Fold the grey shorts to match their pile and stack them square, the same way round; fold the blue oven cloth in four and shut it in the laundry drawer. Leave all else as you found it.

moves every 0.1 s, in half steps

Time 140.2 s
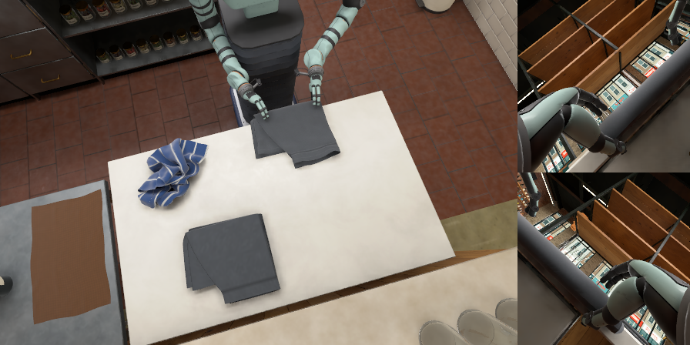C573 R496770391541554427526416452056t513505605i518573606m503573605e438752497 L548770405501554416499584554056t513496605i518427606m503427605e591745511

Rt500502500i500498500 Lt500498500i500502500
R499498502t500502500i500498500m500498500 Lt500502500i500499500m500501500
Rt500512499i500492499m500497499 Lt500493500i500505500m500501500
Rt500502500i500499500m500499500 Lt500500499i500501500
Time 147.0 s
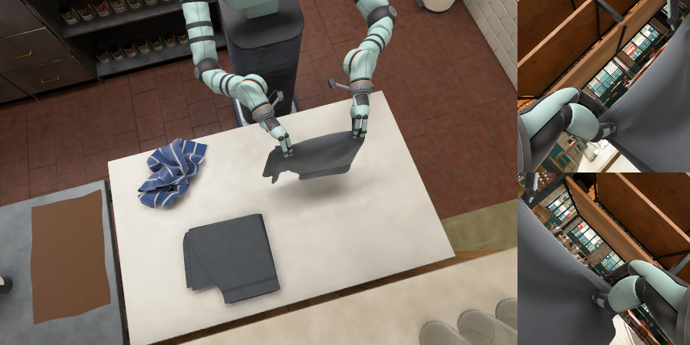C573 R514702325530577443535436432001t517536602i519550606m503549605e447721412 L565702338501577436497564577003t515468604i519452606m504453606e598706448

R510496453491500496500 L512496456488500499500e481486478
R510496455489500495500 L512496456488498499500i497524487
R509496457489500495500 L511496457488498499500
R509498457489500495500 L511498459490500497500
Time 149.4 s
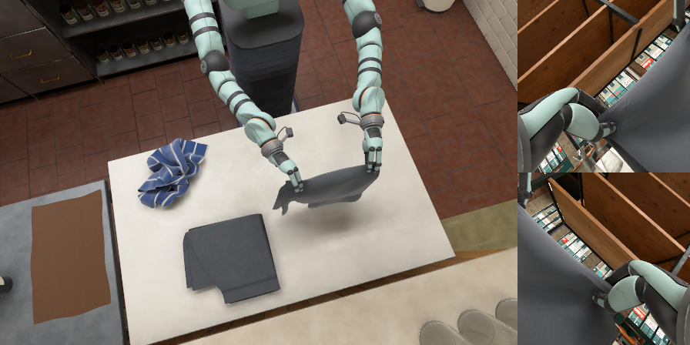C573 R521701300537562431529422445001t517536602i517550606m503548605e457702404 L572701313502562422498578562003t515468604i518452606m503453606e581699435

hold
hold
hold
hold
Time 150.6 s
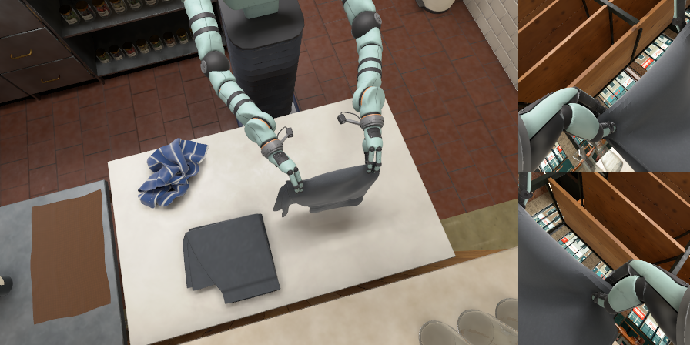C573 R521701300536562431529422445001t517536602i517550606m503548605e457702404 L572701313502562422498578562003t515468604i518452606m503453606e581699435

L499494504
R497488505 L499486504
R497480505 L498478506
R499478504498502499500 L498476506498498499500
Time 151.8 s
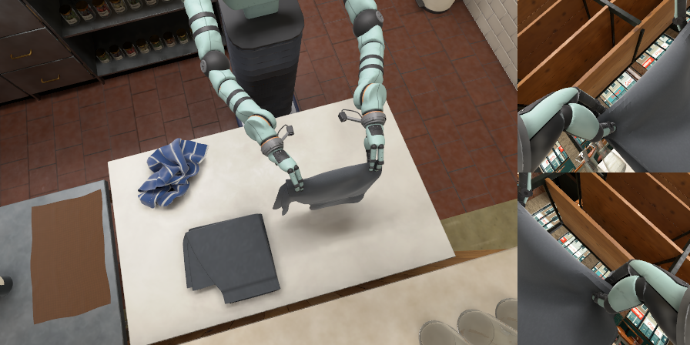C573 R521697299536562430529421445001t517536602i517550606m503548605e458701403 L572697313504562422498578562003t515468604i518452606m503453606e581697434

B508488500
B514481500
B519474500
B524467501
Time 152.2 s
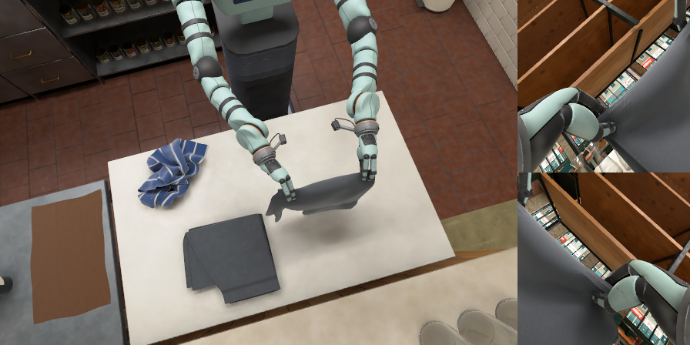C573 R513697290536562430529422445001t517536602i517550606m503548605e451701395 L565697304503562422498578562003t515468604i519452606m503453606e575696427

B529461501
B532456500
B535452500
B538449501
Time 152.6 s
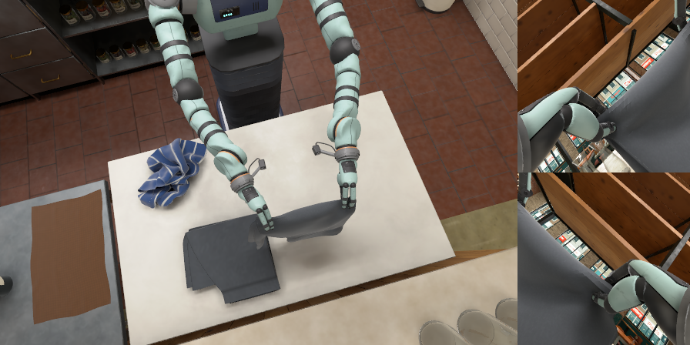C573 R498697271536562430529422445001t517536602i516550606m503548605e437701377 L550697285504562422498578562003t515468604i518452606m503453606e560696409

Ri500476488 B540446501
B540445500
B540445500
B540446501
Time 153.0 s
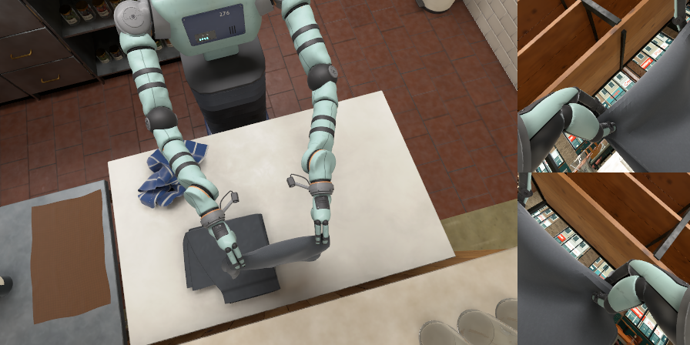C573 R479697247536562430529422445001t517536602i517550606m503548605e418701354 L531697261504562422498578562003t515468604i518452606m503453606e542697386

B539448501
B537450500
B534454500
B530459501
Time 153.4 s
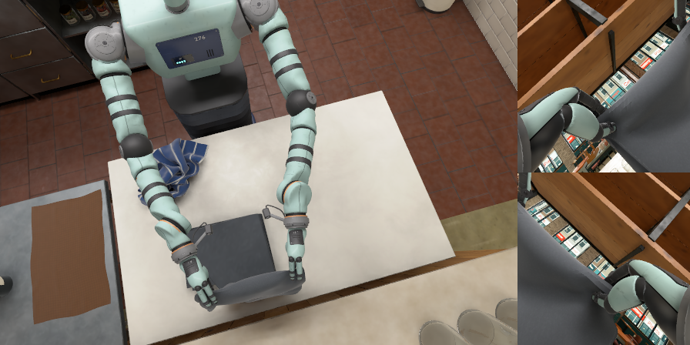C573 R464698228537562431529422445001t517536602i517550606m503548605e401701333 L516697242504562422497578562003t515468604i518452606m503453606e525697365

B526464501
B522470500
B517477500
B511484500
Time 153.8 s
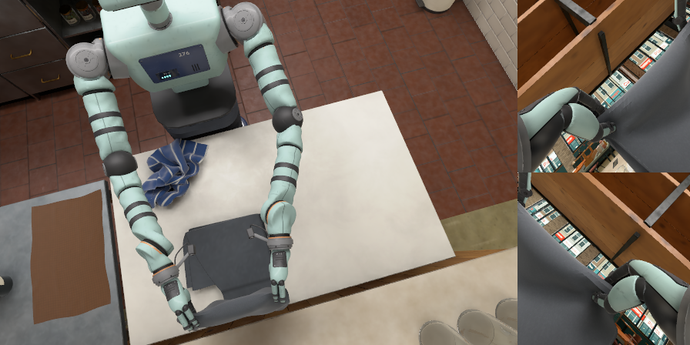C573 R453698215537562431529422445001t517536602i517550606m503548605e391702320 L505697229504562422497578562003t515468604i518452606m503453606e515697352

B506492500
hold
hold
hold
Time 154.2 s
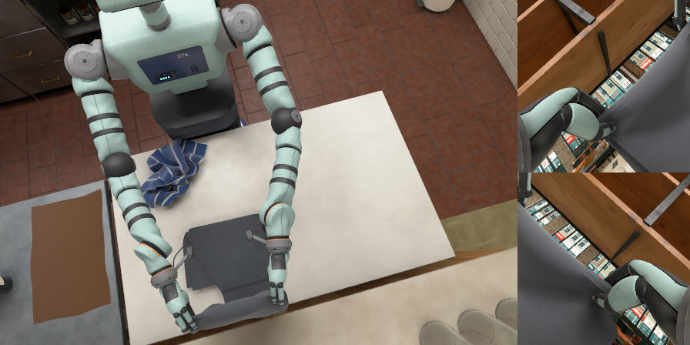C573 R453697214537562430529421445001t517536602i517550606m503548605e389702318 L505697228504562422497578562003t515468604i518452606m503453606e513697350

hold
hold
hold
hold
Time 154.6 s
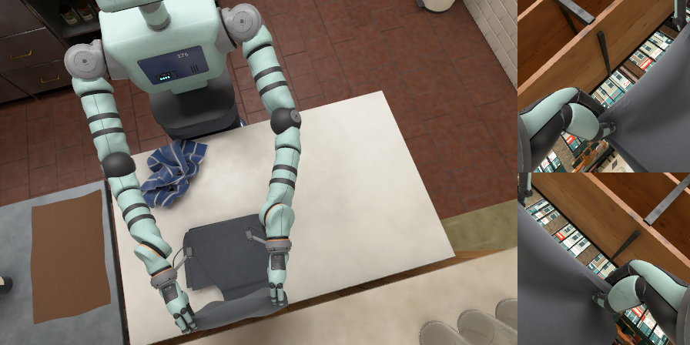C573 R453698214537562431529422445001t517536602i517550606m503548605e389701317 L504697228504562422497578562003t515468604i518452606m503453606e513696350

hold
hold
hold
hold
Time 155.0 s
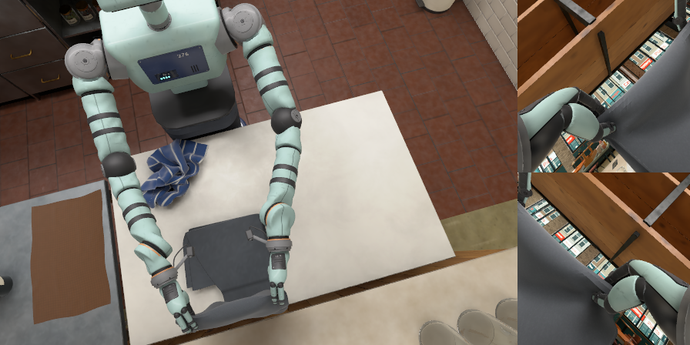C573 R453697214536562430529421445001t517536602i517550606m503548605e389701318 L505697228504562422497578562003t515468604i518452606m503453606e513697350

L497496503
hold
hold
hold
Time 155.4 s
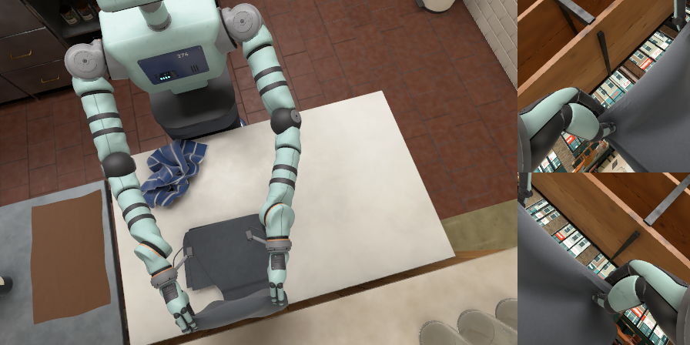C573 R453697214536562431529422445001t517536602i517550606m503548605e389701318 L505697228504562422497578562003t515468604i518452606m503453606e513697350

hold
hold
hold
hold
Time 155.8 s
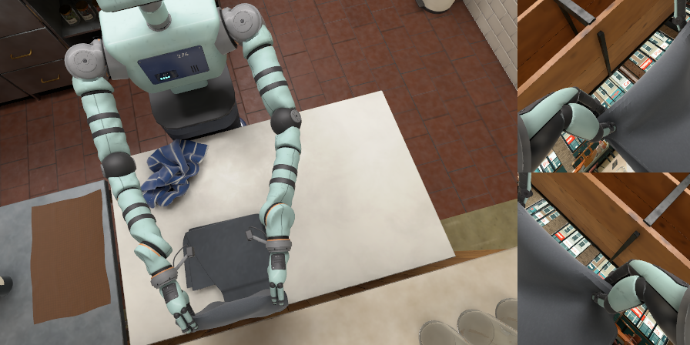C573 R453697214536562431529422445001t517536602i517550606m503548605e389701318 L505697228504562422497578562003t515468604i518452606m503453606e513697350

hold
hold
hold
hold
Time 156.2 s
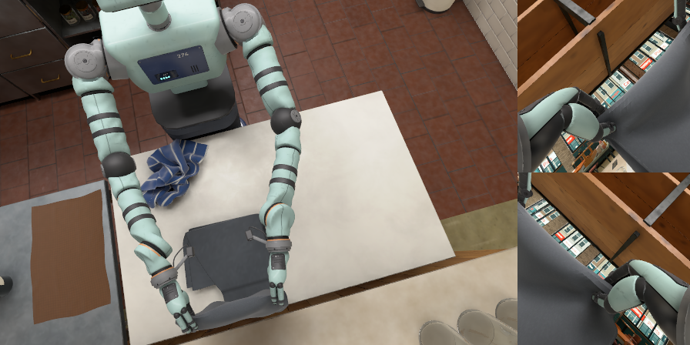C573 R453697214536562430529422445001t517536602i517550606m503548605e389701318 L505697228504562422497578562003t515468604i518452606m503453606e513697350

hold
hold
hold
hold
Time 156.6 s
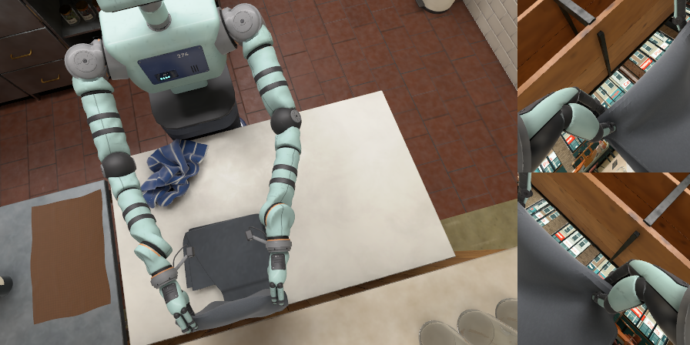C573 R453697214536562431529422445001t517536602i517550606m503548605e389701318 L505697228504562422497578562003t515468604i518452606m503453606e513697350

hold
hold
hold
hold
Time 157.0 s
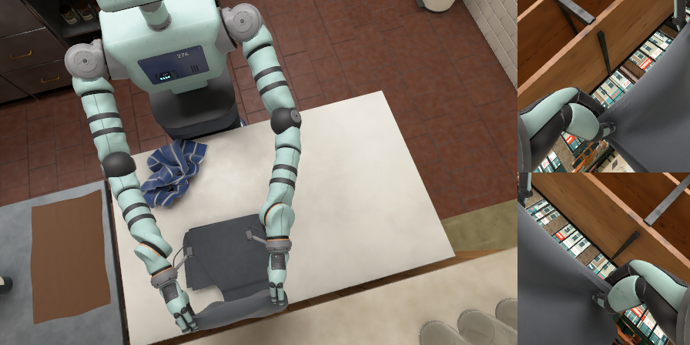C573 R453697214536562431529422445001t517536602i517550606m503548605e389701318 L505697228504562422497578562003t515468604i518452606m503453606e513697350

hold
hold
hold
hold
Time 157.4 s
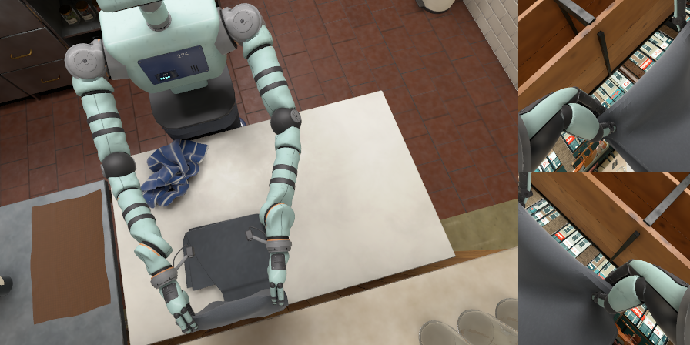C573 R453697214536562431529422445001t517536602i517550606m503548605e389701318 L505697228504562422497578562003t515468604i518452606m503453606e513697350

hold
hold
hold
hold
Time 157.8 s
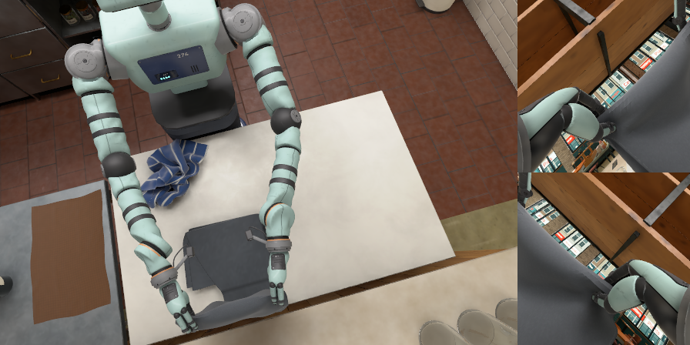C573 R453697214536562431529422445001t517536602i517550606m503548605e389701318 L505697228504562422497578562003t515468604i518452606m503453606e513697350

hold
hold
hold
R495506505 L496506505
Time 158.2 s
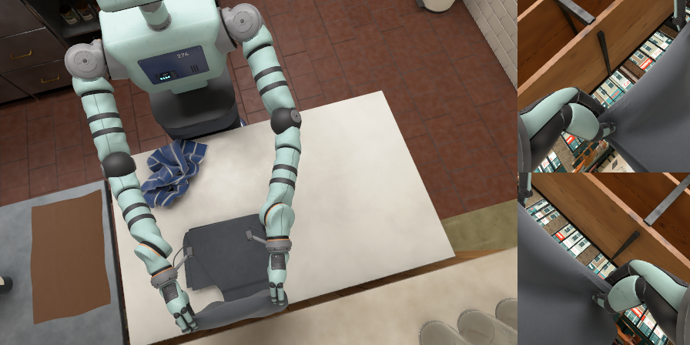C573 R453697214537562430529421445001t517536602i517550606m503548605e389701318 L505697228504562422497578562003t515468604i518452606m503453606e513697350

R493516504 L495516505
R492520506 L495522505500502500500
R494522509 L496522507
R494522513 L496522514
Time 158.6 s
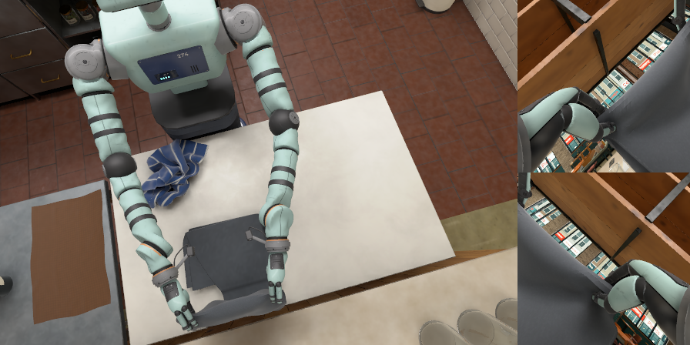C573 R452703215537562430529421445001t517536602i517550606m503548605e389704319 L504703228503562422498578562003t515468604i518452606m503453606e512700350

R495522519502500501500 L495522519
R493524527 L493524527502500501500
R492524531501500502500 L492524531
R491524533503500503500 L491524533502500501500
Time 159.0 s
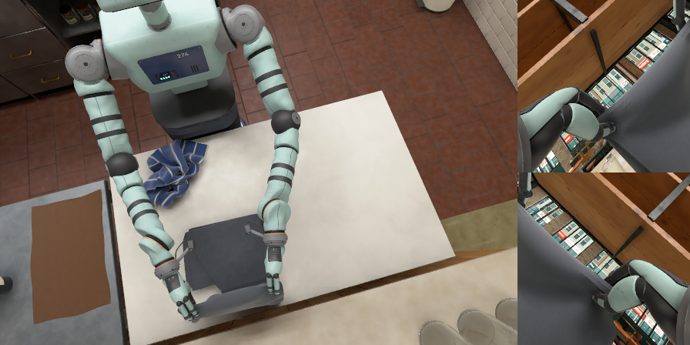C573 R450709220536564432530423444001t517536602i517550606m503548605e386712322 L502709234503563423498577563003t515468604i518452606m503453606e514707354

R491526533 L491524533504500501500
R491528533504500501500 L491526533504500501500
R491528533504500501500 L491528533504500499500
R489528532503500503500 L491528533504500499500
